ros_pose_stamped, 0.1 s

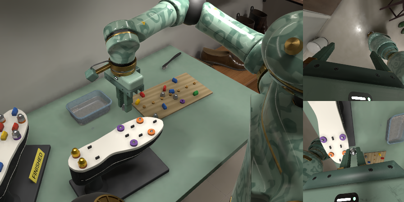R 484 -144 214, -1 0 -100, 82 -57 0, 18. L 202 580 301, 0 0 -100, 0 -100 0, 110. Base. Camera 273 466 787, 16 -74 -66, -97 -23 2
right_pose: {position: {x: 0.4838, y: -0.1437, z: 0.2140}, orientation: {x: -0.885, y: -0.466, z: 0.003, w: 0.001}}
right_gripper: {position: 0.0177}
left_pose: {position: {x: 0.2020, y: 0.5796, z: 0.3005}, orientation: {x: -1.000, y: 0.000, z: 0.000, w: 0.000}}
left_gripper: {position: 0.1100}
base: {forward: 0.0000, left: 0.0000, turn_left: 0.000}

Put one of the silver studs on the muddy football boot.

right_pose: {position: {x: 0.4839, y: -0.1037, z: 0.2087}, orientation: {x: -0.855, y: -0.519, z: -0.001, w: 0.004}}
right_gripper: {position: 0.0000}
base: {forward: -0.0001, left: -0.0001, turn_left: 0.000}
